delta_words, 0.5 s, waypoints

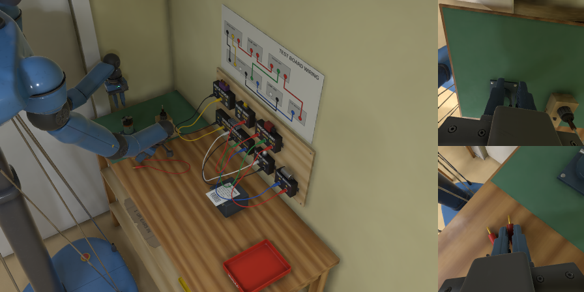R -345 1406 1444, -57 82 8, 14 0 99, 10. L -464 1317 1718, 3 100 -5, 88 0 48, 22. Base. Camera 1437, 0 68 73, 100 0 0

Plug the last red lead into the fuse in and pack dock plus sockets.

R right 23 up 187 away 6 tipaway 2 cw 19 tipleft 7 close 10 L left 2 near 5 tipaway 0 B500500500
